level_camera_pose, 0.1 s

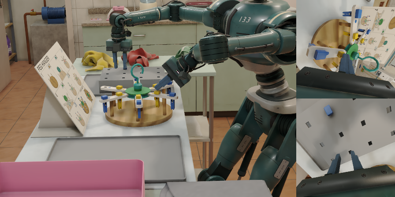R -143 578 2182, 1 100 1, 97 -1 -24, 32. L 23 567 1813, -74 65 19, -63 -76 17, 0. Base. Camera 697, -1 32 95, 100 3 0
R464644796501600501597499476032 L506642703426565519437424517000 B500500500

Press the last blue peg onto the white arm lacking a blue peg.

R466646812501600501599499488032
